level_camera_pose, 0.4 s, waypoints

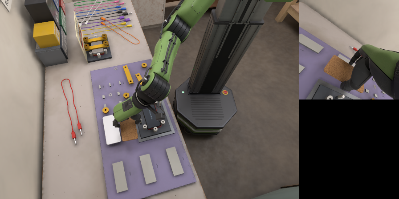R -83 640 271, -2 100 1, -98 -2 -21, 37, tips 15 10 124, 15 79 125, 7 45 62, -11 43 56. Base. Camera 728, 0 86 51, 100 -1 0
R479660318498600501402498479037t500500500i500500500m500500500r500500500 B500500500

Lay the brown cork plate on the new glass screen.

R479660317498600501402498479022t501509499i501492499m500499501 B470500503
